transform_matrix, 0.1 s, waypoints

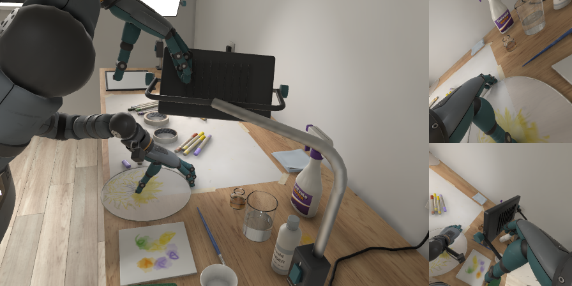R 377 65 1108, 0 0 -100, 100 0 0, 96, tips 15 -12 123, 21 106 124, 4 106 125, -13 107 122, -28 104 102. L 430 196 744, -1 0 -100, -100 -5 1, 96, tips 14 27 114, 21 -119 116, 4 -124 115, -12 -118 115, -28 -111 98. Camera 298 -516 1292, 30 82 -48, 95 -30 8
right matrix: 0.000 1.000 -0.003 0.377 1.000 0.000 -0.002 0.065 -0.002 -0.003 -1.000 1.108; gripper: 0.096; thumb: 0.015 -0.012 0.123; index: 0.021 0.106 0.124; middle: 0.004 0.106 0.125; ring: -0.013 0.107 0.122; little: -0.028 0.104 0.102
left matrix: 0.054 -0.999 -0.006 0.430 -0.999 -0.054 0.000 0.196 -0.001 0.006 -1.000 0.744; gripper: 0.096; thumb: 0.014 0.027 0.114; index: 0.021 -0.119 0.116; middle: 0.004 -0.124 0.115; ring: -0.012 -0.118 0.115; little: -0.028 -0.111 0.098

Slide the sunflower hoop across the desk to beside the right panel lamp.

right matrix: 0.000 1.000 -0.001 0.377 1.000 0.000 -0.001 0.065 -0.001 -0.001 -1.000 1.108
left matrix: 0.055 -0.998 -0.019 0.413 -0.998 -0.055 0.001 0.189 -0.002 0.019 -1.000 0.739; thumb: 0.015 0.027 0.114; index: 0.021 -0.115 0.117; middle: 0.004 -0.119 0.117; ring: -0.012 -0.116 0.117
